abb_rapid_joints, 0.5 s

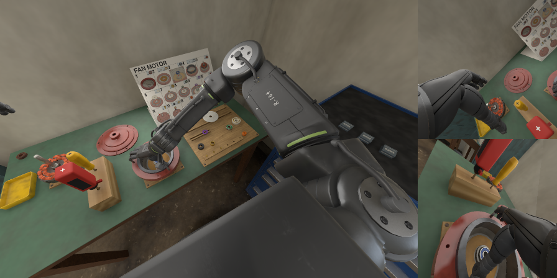R joints 100 15 -129 105 37 -25 75, 464 60 52, 4 5 -100, 56 83 7, 81, tips 12 -32 89, 18 115 86, 3 111 91, -10 111 88, -26 105 71. L joints 147 61 -128 113 91 -67 49, 501 271 352, 0 0 -100, -100 0 0, 81, tips 13 10 103, 18 -89 104, 3 -90 105, -11 -90 102, -24 -88 86. Torso joints 715. Base. Camera 118 -33 569, 53 -27 -80, -46 -89 0
T_ROB_R: MoveAbsJ [99.9,14.6,-129.4,105.3,37.0,-25.1,75.2], vmax, fine, tool0;
T_ROB_R: g_MoveTo 80.6;
T_ROB_R: Set_thumb [12.4,-31.6,88.6];
T_ROB_R: Set_index [18.1,114.5,85.8];
T_ROB_R: Set_middle [3.2,110.6,91.0];
T_ROB_R: Set_ring [-10.1,110.9,88.1];
T_ROB_R: Set_little [-25.6,104.7,70.5];
T_ROB_L: MoveAbsJ [146.9,60.8,-128.2,113.5,90.8,-67.4,49.3], vmax, fine, tool0;
T_ROB_L: g_MoveTo 80.6;
T_ROB_L: Set_thumb [12.7,10.3,103.3];
T_ROB_L: Set_index [17.7,-89.1,104.2];
T_ROB_L: Set_middle [3.3,-89.6,105.2];
T_ROB_L: Set_ring [-10.5,-90.1,102.1];
T_ROB_L: Set_little [-23.7,-87.9,85.7];
Set_torso [715.1];
Set_base [0.0,0.0,0.0];

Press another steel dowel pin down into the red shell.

T_ROB_R: MoveAbsJ [99.7,13.9,-130.0,104.6,37.7,-24.8,75.0], vmax, fine, tool0;
T_ROB_R: Set_thumb [13.1,-30.6,89.6];
T_ROB_R: Set_index [17.6,100.1,95.6];
T_ROB_R: Set_middle [3.3,110.8,90.9];
T_ROB_R: Set_ring [-10.1,111.1,88.0];
T_ROB_R: Set_little [-25.9,105.9,69.8];
T_ROB_L: MoveAbsJ [146.8,60.7,-128.1,113.2,90.9,-67.4,49.2], vmax, fine, tool0;
Set_base [-0.1,0.1,0.0];
